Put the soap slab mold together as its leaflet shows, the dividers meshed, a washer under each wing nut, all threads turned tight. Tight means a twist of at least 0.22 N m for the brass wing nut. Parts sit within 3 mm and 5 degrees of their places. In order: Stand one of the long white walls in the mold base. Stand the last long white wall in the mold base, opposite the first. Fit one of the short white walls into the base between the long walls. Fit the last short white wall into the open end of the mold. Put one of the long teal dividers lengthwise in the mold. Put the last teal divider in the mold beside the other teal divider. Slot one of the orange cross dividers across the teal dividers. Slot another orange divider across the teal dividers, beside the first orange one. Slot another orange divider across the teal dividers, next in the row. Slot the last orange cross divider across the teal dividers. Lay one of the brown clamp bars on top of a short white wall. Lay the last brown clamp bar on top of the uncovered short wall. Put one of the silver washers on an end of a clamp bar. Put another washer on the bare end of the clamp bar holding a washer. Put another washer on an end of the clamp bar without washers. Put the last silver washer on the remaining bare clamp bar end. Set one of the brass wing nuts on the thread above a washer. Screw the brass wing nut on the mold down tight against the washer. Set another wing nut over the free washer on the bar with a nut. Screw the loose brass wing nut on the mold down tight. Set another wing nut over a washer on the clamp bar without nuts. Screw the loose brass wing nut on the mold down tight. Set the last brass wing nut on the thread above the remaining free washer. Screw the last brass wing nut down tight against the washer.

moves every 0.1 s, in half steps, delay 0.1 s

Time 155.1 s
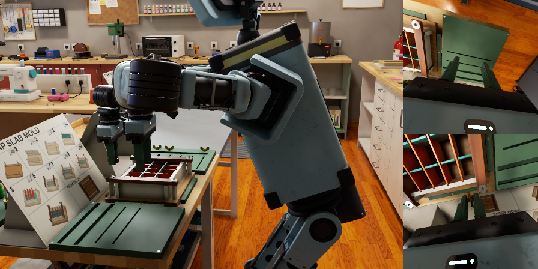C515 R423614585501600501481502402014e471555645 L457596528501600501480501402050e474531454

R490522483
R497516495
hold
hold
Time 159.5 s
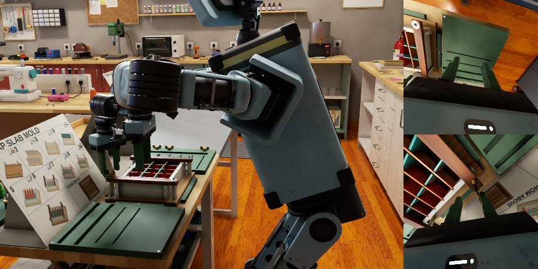C515 R421621587500600501434501425041e471559644 L457596528501600501480501402050e474531454

R543500511500494500500
R544500488500494500500
R538502472500492498500
R524500461500492498500
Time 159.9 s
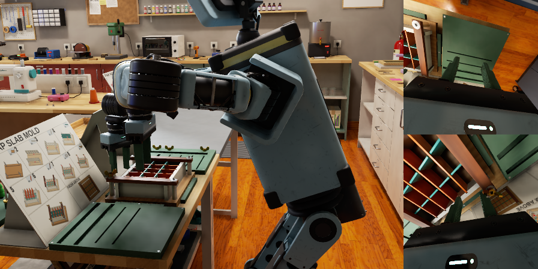C515 R430621588499600501437500422040e472559653 L457596529501600501480501402050e474531454

R507500454500492500500
R485500459500492500500
R471500468500492500500
R459500490500492500500
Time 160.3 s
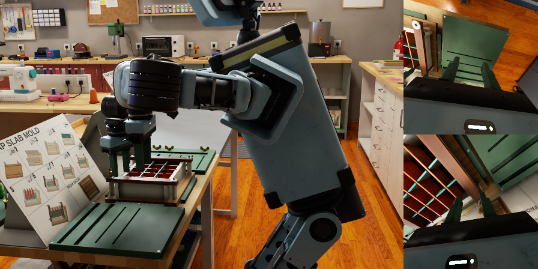C515 R430621580500600502442501418040e471559645 L457596528501600501480501402050e474531454

R453500513500492500500
R455500530500494502500
R464500538500494502500
R487502542500492500500
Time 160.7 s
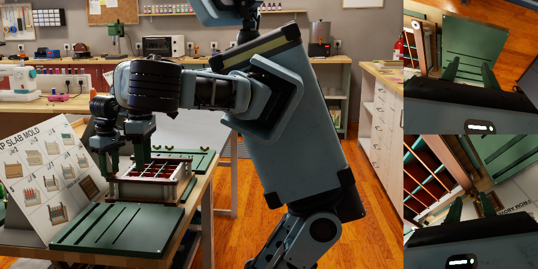C515 R421621583500600501447501415040e471559640 L457596528501600501480501402050e474531454

R510500542500492500500
R530500530500494500500
R539500516500494500500
R546502497500492500500
